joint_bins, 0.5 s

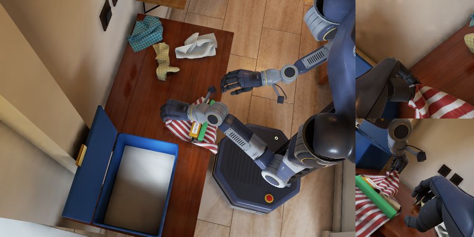R joints -31 -49 -9 121 72 21 -74, 310 -75 99, 61 19 -77, 73 23 64, 44, tips 15 18 124, 21 76 125, 4 76 125, -13 77 122, -28 79 109. L joints -4 5 -21 100 157 49 -152, 529 66 86, 39 -2 -92, -92 7 -39, 0, tips 15 -42 125, 21 -51 126, 7 -51 127, -13 -47 122, -27 -49 109. Torso joints 620. Base. Camera 402 538 1233, 7 -37 -93, -97 -23 2

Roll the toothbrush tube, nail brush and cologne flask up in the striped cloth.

128 128 128 128 128 128 128 117 128 128 128 128 128 128 128 128 128 128 128 128 128 128 128 130 156 131 95 150 140 122 0 128 128 128 128 128 128 128 128 128 128 128 128 128 128 128 128 128 128 128
